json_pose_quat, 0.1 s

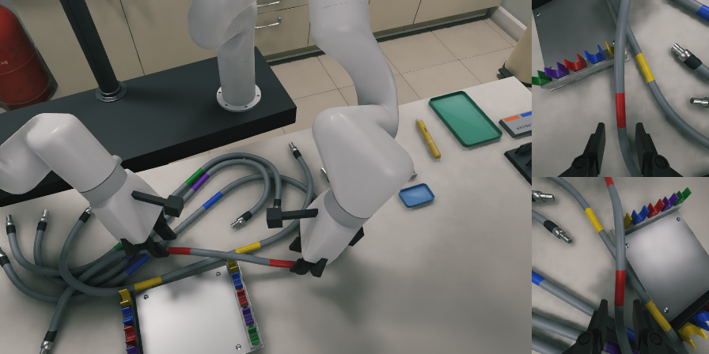R 470 21 64, 35 29 -89, 81 -57 14, 32. L 602 255 60, -4 -41 -91, -91 40 -14, 38. Camera 848 78 727, -53 23 -82, 39 92 0
{"right": {"position": [0.470, 0.021, 0.064], "rotation": [0.045, -0.855, -0.462, -0.231], "gripper": 0.032}, "left": {"position": [0.602, 0.255, 0.060], "rotation": [0.129, 0.521, -0.827, 0.164], "gripper": 0.038}}

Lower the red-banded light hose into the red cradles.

{"right": {"position": [0.472, 0.022, 0.048], "rotation": [0.045, -0.855, -0.461, -0.234]}, "left": {"position": [0.602, 0.253, 0.043], "rotation": [0.126, 0.524, -0.825, 0.168]}}
